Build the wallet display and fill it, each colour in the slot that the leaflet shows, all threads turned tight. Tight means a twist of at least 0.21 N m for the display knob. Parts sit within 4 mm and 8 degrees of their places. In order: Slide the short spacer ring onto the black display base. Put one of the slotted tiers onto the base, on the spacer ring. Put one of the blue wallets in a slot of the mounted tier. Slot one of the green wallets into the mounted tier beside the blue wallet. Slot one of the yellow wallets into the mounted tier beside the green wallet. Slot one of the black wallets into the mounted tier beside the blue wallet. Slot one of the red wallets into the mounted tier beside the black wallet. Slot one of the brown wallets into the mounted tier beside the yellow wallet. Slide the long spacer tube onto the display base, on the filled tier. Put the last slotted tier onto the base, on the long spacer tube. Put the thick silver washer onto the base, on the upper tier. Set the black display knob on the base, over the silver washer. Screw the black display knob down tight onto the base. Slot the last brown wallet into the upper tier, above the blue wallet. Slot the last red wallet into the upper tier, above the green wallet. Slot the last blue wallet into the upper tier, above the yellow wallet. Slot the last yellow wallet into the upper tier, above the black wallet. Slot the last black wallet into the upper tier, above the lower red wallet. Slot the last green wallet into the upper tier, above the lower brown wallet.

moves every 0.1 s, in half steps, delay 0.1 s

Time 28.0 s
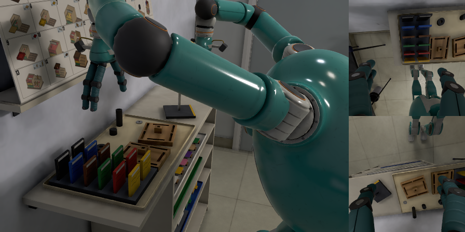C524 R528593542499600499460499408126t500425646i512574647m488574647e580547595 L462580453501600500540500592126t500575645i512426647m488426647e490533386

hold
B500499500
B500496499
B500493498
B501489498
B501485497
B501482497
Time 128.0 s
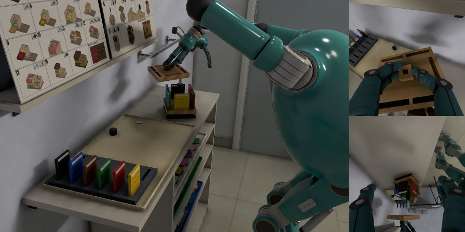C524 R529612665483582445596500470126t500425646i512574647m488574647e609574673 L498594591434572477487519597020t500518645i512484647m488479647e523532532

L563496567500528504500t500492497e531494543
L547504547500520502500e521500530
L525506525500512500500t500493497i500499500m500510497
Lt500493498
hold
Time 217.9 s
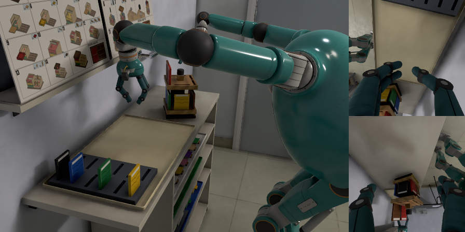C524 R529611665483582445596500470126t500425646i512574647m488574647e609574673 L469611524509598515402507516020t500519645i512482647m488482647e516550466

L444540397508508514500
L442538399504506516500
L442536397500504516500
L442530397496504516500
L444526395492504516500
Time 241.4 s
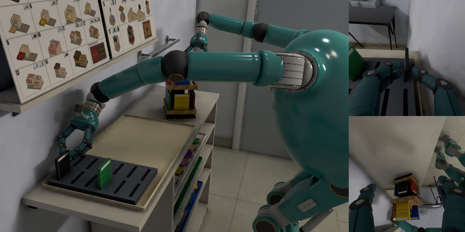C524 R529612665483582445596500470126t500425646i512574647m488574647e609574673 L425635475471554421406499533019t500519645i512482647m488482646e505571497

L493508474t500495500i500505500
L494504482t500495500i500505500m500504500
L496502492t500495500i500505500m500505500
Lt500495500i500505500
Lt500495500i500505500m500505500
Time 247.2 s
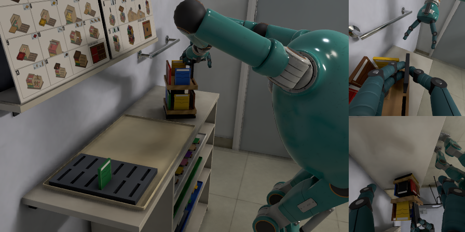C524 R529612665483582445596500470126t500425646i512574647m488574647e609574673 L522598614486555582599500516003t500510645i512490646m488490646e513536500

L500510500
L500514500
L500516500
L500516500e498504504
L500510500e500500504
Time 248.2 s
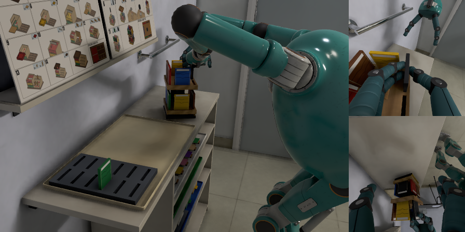C524 R529612665483582445596500470126t500425646i512574647m488574647e609574673 L522603614486555582599500516003t500510645i512490646m488490646e512539501

Lt500493497i500505498m500506498
L500498500t500499500i500501500m500501500
Lt500502500i500499500m500498500
Lt500503500i500498500m500497500
Lt500503499i500496499m500496499
Lt500506500i500494500m500494500
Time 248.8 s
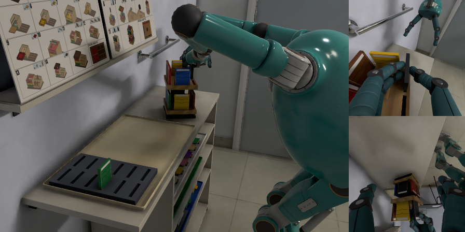C524 R529612665483582445596500470126t500425646i512574647m488574647e609574673 L522603614486555582599500516007t500513646i512489647m488488647e512539501

hold
hold
Li500498500
Lt500501500
hold
hold
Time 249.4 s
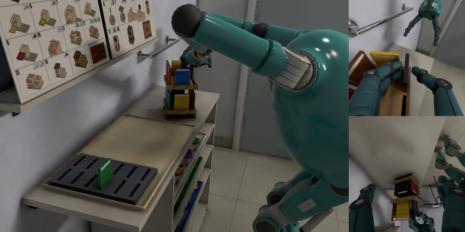C524 R529612665483582445596500470126t500425646i512574647m488574647e609574673 L522603614486555582599501516020t500519646i512482647m488482647e512539501

L500488500
L500464500
L498446498498498498500
L496442498
L478452490500488492500
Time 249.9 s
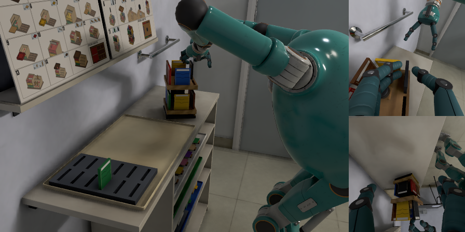C524 R529612665483582445596500470126t500425646i512574647m488574647e609574673 L521594614486555582599500517020t500519646i512482647m488482647e515533500

L447468473500474484500e519472470
L425482458500464476500e513484460
L419490450501460470500e501506450
L419498442501458468500
L421504436501458468500
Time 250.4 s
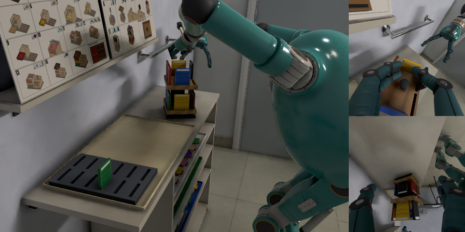C524 R529611665483582445596500470126t500425646i512574647m488574647e609574673 L505588604475559577588480544020t500519646i512482647m488482647e518528491

L429510433501458468500
L433514429499458468500
L438520425499458468500e501526450
L444524421499458468500
L450530415497458468500
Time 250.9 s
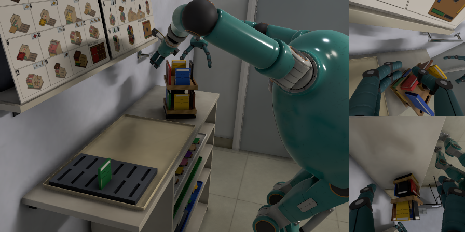C524 R529612665483582445595500470126t500425646i512574647m488574647e609574673 L486592584466568565554458573020t500519646i512482647m488482647e519533477

L458532411495460468500
L464536407493460466500
L468538403491460466500e515512460
L472538397489462468500e517510462
L474536393485462468500
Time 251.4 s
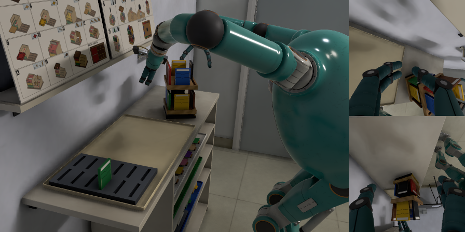C524 R529612665483582445596500470126t500425646i512574647m488574647e609574673 L476602558468582548508452588020t500519646i512482647m488482647e522539464

L474536389483462468500
L470532387481462468500
L466528385481460470500
L464526383481460472500
L462526383483460474500
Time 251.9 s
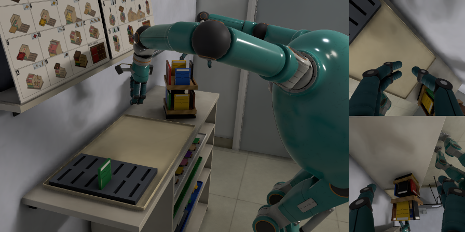C524 R529612665483582445596500470126t500425646i512574647m488574647e609574673 L469611527482595524464471588020t500519646i512482647m488482647e525543456

L462526383487458476500
L464528383486456478500
L466528381488454480500
L470528381488454484500
L474528379490454486500
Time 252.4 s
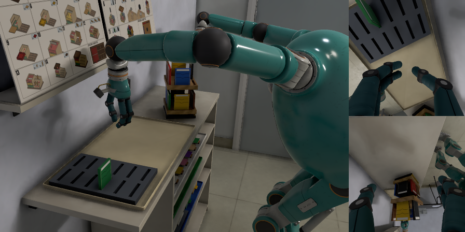C524 R529612665483582445595500470126t500425646i512574647m488574647e609574673 L460618494497600508427492567020t500519646i512482647m488482647e525547453

L480528382490456488500
L486528382488458490500
L490526394488462494500
L494524416492470498500
L497518446494482500500
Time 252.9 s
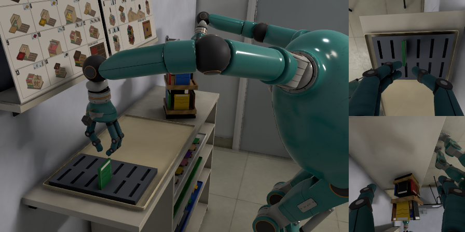C524 R529612665483582445595500470126t500425646i512574647m488574647e609574673 L456626463505600500406505534020t500519646i512482647m488482647e525551451

hold
L500500498
hold
L500500500
hold
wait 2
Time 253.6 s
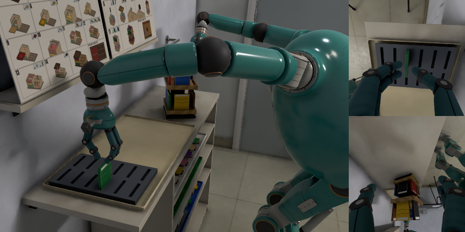C524 R529612665483582445596500470126t500425646i512574647m488574647e609574673 L456627458505600498405506530020t500519646i512482647m488482647e525552451

L500512500498500500500
L500526500496500500500
L502530500
L502526500t500495500i500504500m500504500
L502518500i500505500m500505500
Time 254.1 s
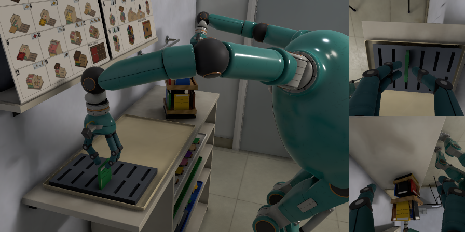C524 R529612665483582445596500470126t500425646i512574647m488574647e609574673 L457632458505600496405506529020t500519646i512482647m488482647e524553451

L500512500t500495500i500505500m500505500
Lt500495500i500505500m500505500
Lt500495500i500505500m500505500
Lt500495500i500505500m500505500
L500498500t500499500i500501500m500501500
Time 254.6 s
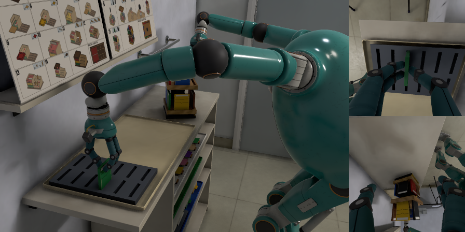C524 R529612665483582445596500470126t500425646i512574647m488574647e609574673 L457634458505600496405506529006t500512646i512489647m488489647e524554452

L500494500t500494497i500504498m500504498
L500488500t500488494i500509496m500509496
L502474504t500484492i500512495m500512495
L504464516500502498500
L513462546502504492500i500512495m500512495
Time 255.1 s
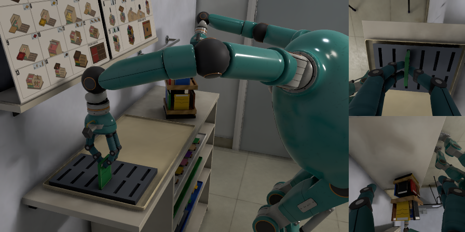C524 R529612665483582445596500470126t500425646i512574647m488574647e609574673 L457630459505600496405506529003t500510645i512490647m488490647e525553451

L524462577504504488500
L536464597504502484500
L546462607504502480500
L554462607500504478500
L558462605496504478500
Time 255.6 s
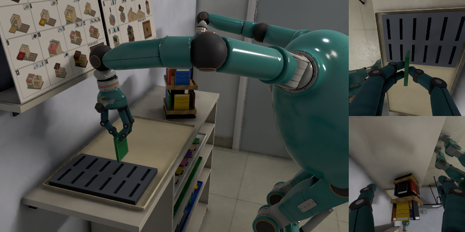C524 R529612665483582445596500470126t500425646i512574647m488574647e609574673 L466620482519598499407518533003t500510645i512490647m488490647e523550454

L562460603494502480500
L566458599492500482500e485476540
L570458595490498484500e487472542
L570456595490494486500e487474544
L568456597492492488500
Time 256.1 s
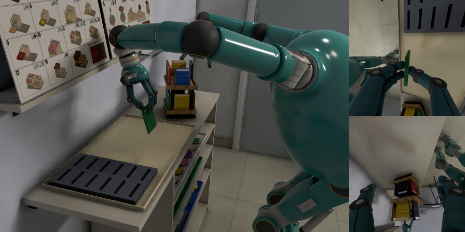C524 R529612665483582445596500470126t500425646i512574647m488574647e609574673 L484608509535593492412535531003t500510645i512490647m488490647e519544464

L564454597496488492500
L560450599500486494500
L554448601504484496500
L550448601508482498500e499470542
L548446599510482500500e503466542
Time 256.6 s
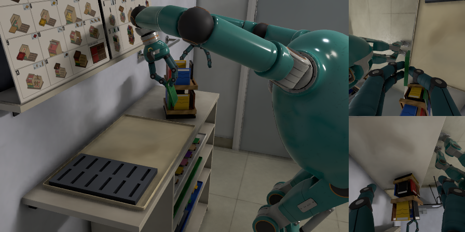C524 R529612665483582445596500470126t500425646i512574647m488574647e609574673 L500595537541591496411541520003t500510645i512490647m488490647e517538476

L546446597510482500500
L544450595508484502500
L542456591506486504500
L542460589506486506500
L542470587504486508500e513468554
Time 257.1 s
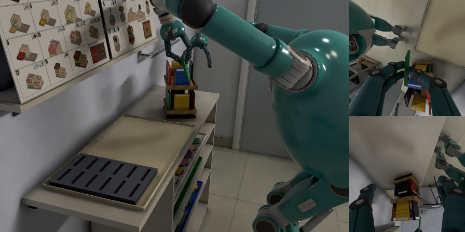C524 R529612665483582445596500470126t500425646i512574647m488574647e609574673 L512582563538592507407537508003t500510645i512490647m488490647e517530489

L540482585500486510500
L538500585496486514500
L536516587492486518500
L530538583490486524500
L522556574487488528500
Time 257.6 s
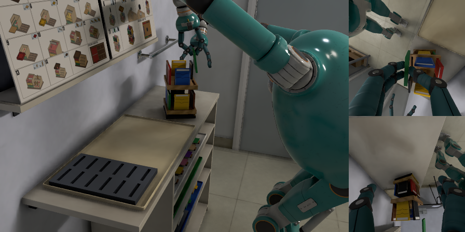C524 R529612665483582445596500470126t500425646i512574647m488574647e609574673 L522581587524597507403524494003t500510645i512490647m488490647e521523507

L513564556490492524500
L505558536494494518500e519498554
L500534516498496510500e511498526
L500510504
hold
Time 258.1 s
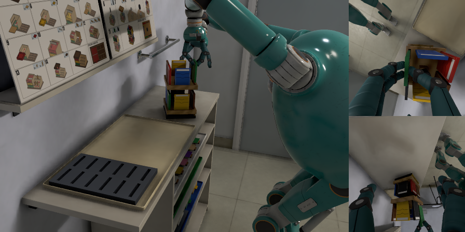C524 R529612665483582445596500470126t500425646i512574647m488574647e609574673 L524594598507600501401507487003t500510645i512490647m488490647e527522525

hold
hold
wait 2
L498504500496500500500
L498510500494500498500
L498510500
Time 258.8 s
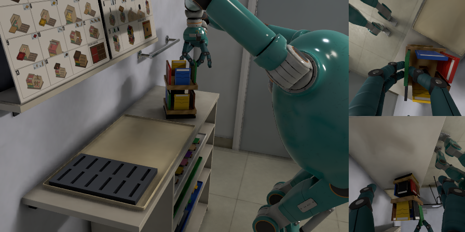C524 R529612665483582445596500470126t500425646i512574647m488574647e609574673 L524595598507600499401507487003t500510645i512490647m488490647e527522525

L498508500
L500510500
L502514500
L500516500
L500514500
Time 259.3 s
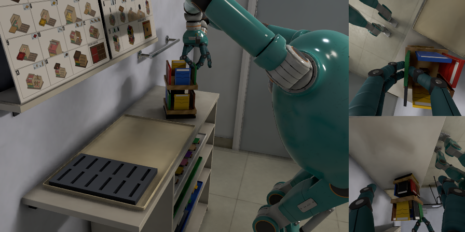C524 R529612665483582445596500470126t500425646i512574647m488574647e609574673 L524598598508600499401508487003t500510645i512490647m488490647e526524526

L500510500
hold
hold
L500500502
hold
L500500500
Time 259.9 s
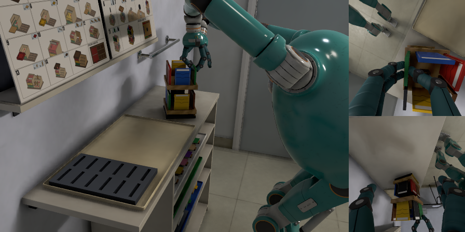C524 R529612665483582445596500470126t500425646i512574647m488574647e609574673 L524600598508600499401508487003t500510645i512490647m488490647e526524526

hold
hold
Lt500490496i500509496m500509496
Lt500497499i500503499m500503499
L500498500t500501500i500499500m500499500
Lt500502500i500498500m500498500
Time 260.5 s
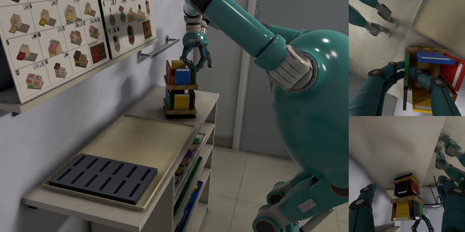C524 R529612665483582445596500470126t500425646i512574647m488574647e609574673 L524600598508600499401508487004t500511646i512490647m488490647e525524526

Lt500503500i500497500m500497500
Lt500504500i500496500m500496500
Lt500506500i500494500m500494500
hold
hold
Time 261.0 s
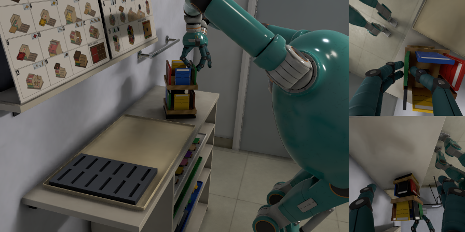C524 R529612665483582445596500470126t500425646i512574647m488574647e609574673 L524599598508600499401508487014t500516646i512485647m488485647e526524526

hold
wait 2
L500496500
L500476500
L500454498
L500440492
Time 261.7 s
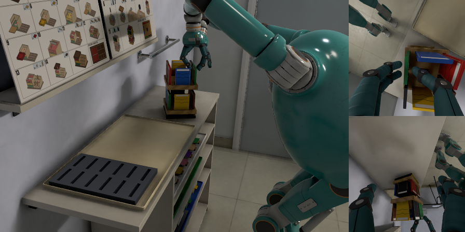C524 R529612665483582445596500470126t500425646i512574647m488574647e609574673 L524597598508600499401508487020t500519646i512482647m488482647e526524526

L500440480t500505500i500496500m500496500
L497454454t500513500i500487500m500487500
L495472432t500514500i500486500m500486500
L496480420e476504419
L498482420e470520419
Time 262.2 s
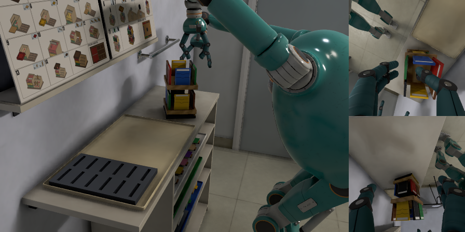C524 R529612665483582445596500470126t500425646i512574647m488574647e609574673 L523584588508600499401508487040t500529646i512472647m488472647e527518516

L495486430e477520430
L497490444e483520446
L499494470e491514470
L500500490
hold
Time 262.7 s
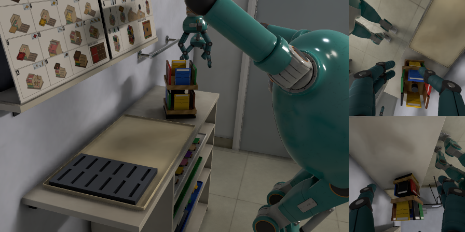C524 R529612665483582445596500470126t500425646i512574647m488574647e609574673 L523581572508600499401508487050t500534646i512467647m488467647e521523498

hold
hold
hold
hold
hold
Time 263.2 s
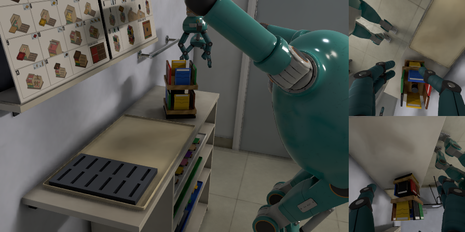C524 R529612665483582445596500470126t500425646i512574647m488574647e609574673 L523581572508600499401508487050t500534646i512467647m488467647e521523499

hold
hold
hold
hold
hold
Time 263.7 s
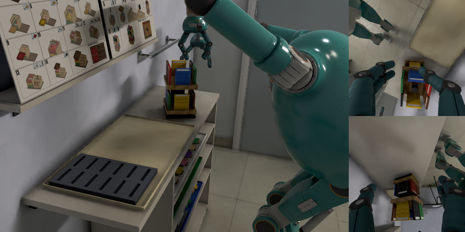C524 R529612665483582445596500470126t500425646i512574647m488574647e609574673 L523581572508600499401508487050t500534646i512467647m488467647e521523499

done
